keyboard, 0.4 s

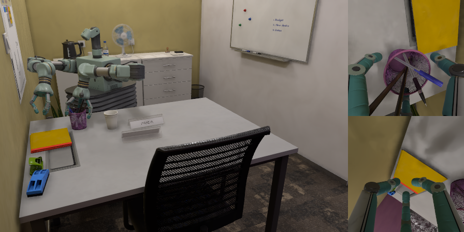R -693 501 1374, 2 82 -58, 92 20 33, 29, tips 0 -23 146, 19 11 146, -20 12 146. L -535 544 1456, -21 95 -25, -65 -32 -68, 115, tips 0 66 146, 56 -32 147, -57 -33 147. Base. Camera 625, 0 36 93, 100 0 0

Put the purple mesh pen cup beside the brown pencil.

L> x26 thumb 0 -13 -1 index -12 7 0 middle 11 6 0
